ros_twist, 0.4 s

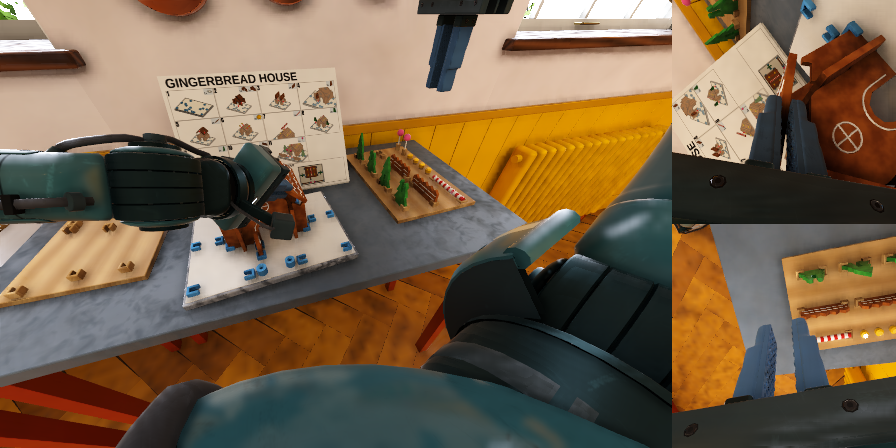R 351 -390 293, 0 -1 -100, 98 -18 1, 15. L 426 -140 144, 53 -65 -54, 14 70 -70, 7. Base. Head -32 43. Camera 99 -44 364, 62 -39 -68, -53 -85 0

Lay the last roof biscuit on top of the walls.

right_twist: {linear: {x: 0.000, y: 0.000, z: 0.000}, angular: {x: 0.00, y: 0.00, z: 0.00}}
right_gripper: {position: 0.015}
left_twist: {linear: {x: 0.001, y: 0.013, z: -0.011}, angular: {x: -0.02, y: 0.01, z: -0.02}}
left_gripper: {position: 0.008}
cmd_vel: {linear: {x: 0.000, y: 0.000}, angular: {z: 0.000}}
head: {pan: 0.00, tilt: 0.00}
